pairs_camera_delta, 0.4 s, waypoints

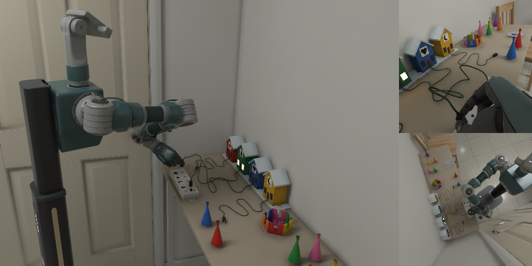R -84 133 1677, 57 56 60, 54 29 -79, 1, tips 16 36 123, 16 59 125, 7 45 63, -10 43 56, -22 42 51. Base. Camera 829, 3 -93 -37

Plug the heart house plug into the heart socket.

position x=+3 y=-4 z=-4 rotation rx=+7.0 ry=+4.8 rz=-7.5 grip=-1 thumb thumb_x=+1 thumb_y=+6 thumb_z=-2 index index_x=+1 index_y=-6 index_z=-3 middle middle_x=+0 middle_y=+0 middle_z=+0 ring ring_x=+0 ring_y=+0 ring_z=+0 little little_x=+0 little_y=+0 little_z=+0 | base forward=+0 left=+0 turn_left=+0.0
